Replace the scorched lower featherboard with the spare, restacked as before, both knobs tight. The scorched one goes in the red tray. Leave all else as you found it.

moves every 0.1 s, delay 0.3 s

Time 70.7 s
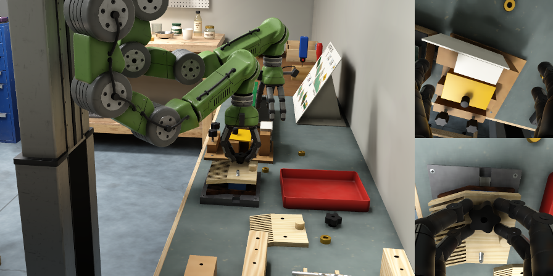C519 R524637605500600500600500496023t518480647i518520647m482520647r482480646e468599557 L552623674500600500520500402126t518574647i518426647m482426647r482574647e483582645

R498498499500457499500t499513494i500478490m500480490r500519491
R498498499500448500500t499514493i500477489m500479489r500520490
R498498499500444500500t499516492i500474486m500476487r500523488
R498498499500444500500t499518491i500471484m500473485r500525486
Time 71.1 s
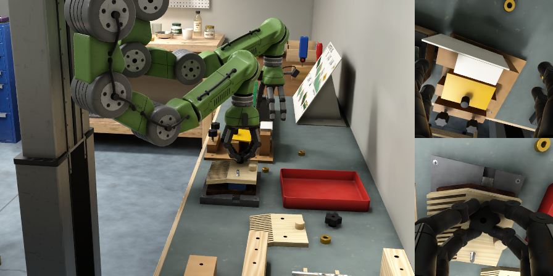C519 R524637605500600500598500518008t520488644i518513644m482511643r482490643e468599557 L552623674500600500520500402126t518574647i518426647m482426647r482574647e483582645

R498498499500444500500t498519490i500470483m500472484r500526485
R498498499500443500500t498517491i500471484m500473485r500525486
R498498499500444500500t498516492i500472485m500475486r500524487
R498498498500444500500t498515492i500474486m500476487r500522488
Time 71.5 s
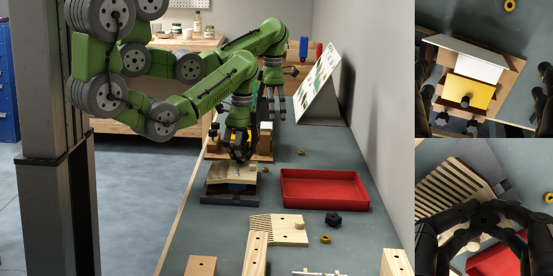C519 R524637605500600500556500583007t520489644i518513644m482511644r482490643e467596557 L552623674500600500520500402126t518574647i518426647m482426647r482574647e483582645

R498498498500443500500t498514493i500475487m500477488r500521489
R498498498500443500500t498513493m500478488
R498498498500444500500i500476488m500479489r500520490
R499498498500444500500
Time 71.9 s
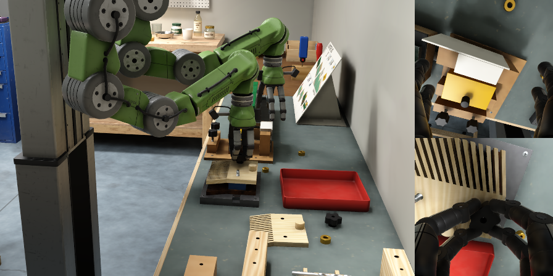C519 R524637606500600500476500597007t520490644i518513644m482511644r482490643e467593556 L552623674500600500520500402126t518574647i518426647m482426647r482574647e483582645

R499498498500443500500t498513494i500477489r500519490
R499498498500443500500
R499498498500444500500
R500498498500444500500t498513494i500478489m500480490
